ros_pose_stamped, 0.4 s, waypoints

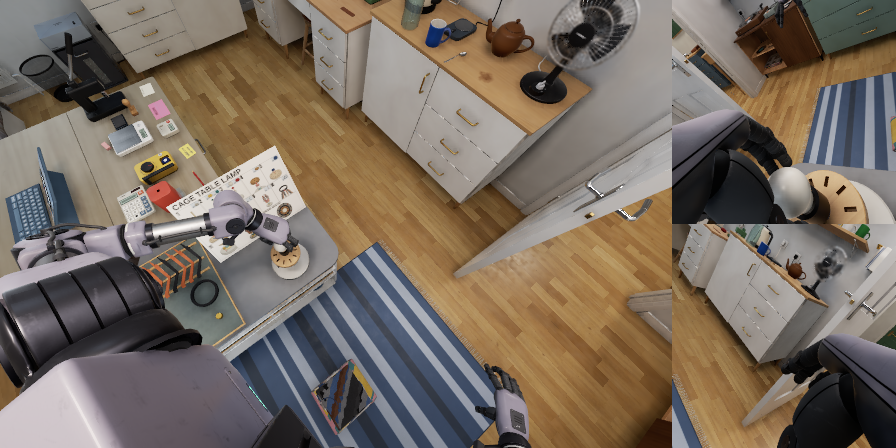R 388 -375 158, 21 12 -97, 91 34 24, 96, tips 15 -12 123, 26 106 124, 5 106 125, -16 106 122, -40 102 103. L 260 351 221, -2 1 -100, -52 86 2, 52, tips 15 -13 124, 24 -80 125, 5 -80 125, -11 -40 66, -27 -37 59. Base. Head 44 67. Camera 202 40 1008, 28 27 -92, 69 -72 0
right_pose: {position: {x: 0.3877, y: -0.3746, z: 0.1576}, orientation: {x: 0.564, y: 0.817, z: 0.109, w: 0.051}}
right_gripper: {position: 0.0960}
right_thumb: {thumb_x: 0.0150, thumb_y: -0.0121, thumb_z: 0.1230}
right_index: {index_x: 0.0259, index_y: 0.1055, index_z: 0.1244}
right_middle: {middle_x: 0.0050, middle_y: 0.1064, middle_z: 0.1253}
right_ring: {ring_x: -0.0161, ring_y: 0.1063, ring_z: 0.1217}
right_little: {little_x: -0.0397, little_y: 0.1021, little_z: 0.1032}
left_pose: {position: {x: 0.2603, y: 0.3513, z: 0.2208}, orientation: {x: 0.267, y: -0.964, z: -0.007, w: 0.007}}
left_gripper: {position: 0.0524}
left_thumb: {thumb_x: 0.0146, thumb_y: -0.0130, thumb_z: 0.1244}
left_index: {index_x: 0.0235, index_y: -0.0803, index_z: 0.1252}
left_middle: {middle_x: 0.0050, middle_y: -0.0804, middle_z: 0.1249}
left_ring: {ring_x: -0.0113, ring_y: -0.0400, ring_z: 0.0660}
left_little: {little_x: -0.0270, little_y: -0.0374, little_z: 0.0591}
base: {forward: 0.0000, left: 0.0000, turn_left: 0.000}
head: {pan: 0.768, tilt: 1.172}

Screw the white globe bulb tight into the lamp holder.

right_pose: {position: {x: 0.3873, y: -0.3751, z: 0.1575}, orientation: {x: 0.564, y: 0.817, z: 0.108, w: 0.051}}
right_thumb: {thumb_x: 0.0150, thumb_y: -0.0120, thumb_z: 0.1231}
right_index: {index_x: 0.0259, index_y: 0.1054, index_z: 0.1244}
right_middle: {middle_x: 0.0050, middle_y: 0.1063, middle_z: 0.1253}
right_ring: {ring_x: -0.0161, ring_y: 0.1062, ring_z: 0.1218}
right_little: {little_x: -0.0397, little_y: 0.1020, little_z: 0.1032}
left_pose: {position: {x: 0.2615, y: 0.3496, z: 0.2213}, orientation: {x: 0.641, y: -0.767, z: 0.001, w: 0.002}}
left_gripper: {position: 0.0520}
left_thumb: {thumb_x: 0.0147, thumb_y: -0.0131, thumb_z: 0.1244}
left_index: {index_x: 0.0239, index_y: -0.0798, index_z: 0.1252}
left_middle: {middle_x: 0.0050, middle_y: -0.0806, middle_z: 0.1249}
left_ring: {ring_x: -0.0114, ring_y: -0.0400, ring_z: 0.0662}
left_little: {little_x: -0.0273, little_y: -0.0375, little_z: 0.0585}
base: {forward: 0.0002, left: 0.0000, turn_left: 0.000}
